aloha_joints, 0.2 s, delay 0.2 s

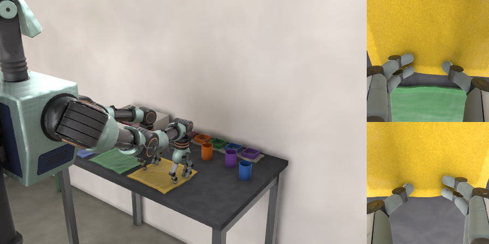R joints 52 -13 31 -5 -82 13, 642 -92 19, 1 5 -100, 100 -4 0, 46, tips 0 -32 145, 12 31 146, -12 30 146. L joints 61 -13 14 -4 -75 10, 650 88 19, 0 -5 -100, -100 4 0, 46, tips 0 32 145, 12 -31 146, -12 -31 146. Torso joints 742. Base. Camera -446 -945 844, 73 56 -38, 61 -79 -1
[1.056, -0.219, 0.248, -0.062, -1.303, 0.169, 0.36, 0.000, 0.032, 0.145, 0.012, -0.031, 0.146, -0.012, -0.031, 0.146, 0.904, -0.221, 0.535, -0.085, -1.435, 0.227, 0.36, 0.000, -0.032, 0.145, 0.012, 0.031, 0.146, -0.012, 0.030, 0.146, 0.742, 0.000, 0.000, 0.000]

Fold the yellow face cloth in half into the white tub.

[1.083, -0.218, 0.188, -0.054, -1.272, 0.170, 0.32, 0.000, 0.028, 0.145, 0.012, -0.027, 0.146, -0.012, -0.027, 0.146, 0.914, -0.220, 0.511, -0.081, -1.424, 0.228, 0.32, 0.000, -0.028, 0.145, 0.012, 0.027, 0.146, -0.012, 0.027, 0.146, 0.741, 0.000, 0.000, 0.000]
